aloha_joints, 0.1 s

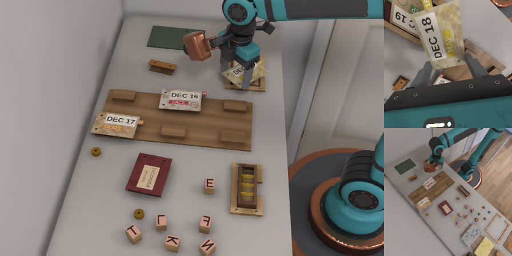R joints 41 -16 124 0 72 -63, 379 -277 73, 0 0 -100, -37 93 0, 75. Camera 795 606 906, -22 -64 -73, -95 30 2
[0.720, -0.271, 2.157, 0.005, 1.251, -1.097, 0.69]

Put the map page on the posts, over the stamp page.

[0.821, -0.280, 2.171, 0.005, 1.252, -1.704, 0.60]
